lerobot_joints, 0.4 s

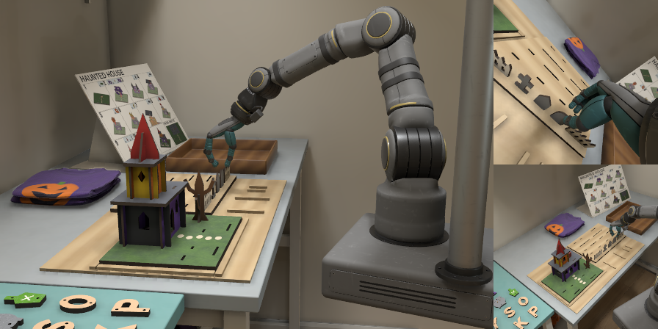R joints 66 29 53 102 -1 30 -38, 530 -110 75, 0 0 -100, 96 29 0, 16, tips 13 25 105, 17 53 106, 4 53 105. Torso joints 439. Base. Camera -150 1154 415, 42 -87 -23, -90 -43 -1
{"j1.pos": 65.7, "j2.pos": 28.9, "j3.pos": 53.3, "j4.pos": 101.8, "j5.pos": -1.3, "j6.pos": 29.6, "j7.pos": -38.0, "grip.pos": 20, "thumb_x.pos": 13.0, "thumb_y.pos": 25.0, "thumb_z.pos": 104.7, "index_x.pos": 17.4, "index_y.pos": 53.5, "index_z.pos": 105.6, "middle_x.pos": 4.0, "middle_y.pos": 53.4, "middle_z.pos": 105.2, "t1.pos": 439.4, "forward.pos": 0.0, "left.pos": 0.0, "turn_left.pos": 0.0}

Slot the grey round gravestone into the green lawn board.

{"j1.pos": 67.4, "j2.pos": 25.9, "j3.pos": 55.6, "j4.pos": 99.0, "j5.pos": 0.2, "j6.pos": 34.7, "j7.pos": -37.5, "grip.pos": 20, "thumb_x.pos": 13.1, "thumb_y.pos": 24.7, "thumb_z.pos": 104.7, "index_x.pos": 17.4, "index_y.pos": 53.4, "index_z.pos": 105.6, "middle_x.pos": 4.0, "middle_y.pos": 53.9, "middle_z.pos": 105.1, "t1.pos": 405.9, "forward.pos": 0.1, "left.pos": -0.2, "turn_left.pos": 0.0}
